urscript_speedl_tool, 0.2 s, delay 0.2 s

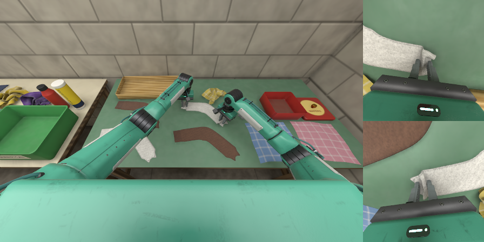R 267 648 463, 0 100 1, -57 -1 82, 20. L 22 647 605, 0 100 0, -100 0 1, 20. Base. Head 0 54. Camera 662, 0 81 58, 100 0 0

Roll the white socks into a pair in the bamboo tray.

speedl(in_tool([0.000, 0.013, 0.000, 0.00, 0.00, 0.00]), a=5) # right
rq_move(232) # right
speedl(in_tool([0.000, -0.013, -0.004, 0.00, 0.04, 0.00]), a=5) # left
rq_move(231) # left
set_base([0.000, 0.000, 0.00])
set_head([0.00, 0.00])
